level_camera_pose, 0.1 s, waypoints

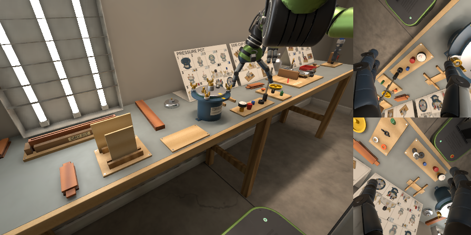R 447 186 903, 0 100 0, -15 0 -99, 126, tips 0 -80 142, 12 79 144, -12 79 144. L 315 248 723, 20 98 -6, -94 21 28, 126, tips 0 76 145, 12 -74 147, -12 -74 146. Base. Camera 428, -2 50 87, 100 4 0
R612546476500600500485500401126t500500500i500500500m500500500 L579562431520598494406521528126t500500500i500500500m500500500 B500500500

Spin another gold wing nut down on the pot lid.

Rt500499500m500500499 L572562427520598494406521528126t500496501i500501500m500501501
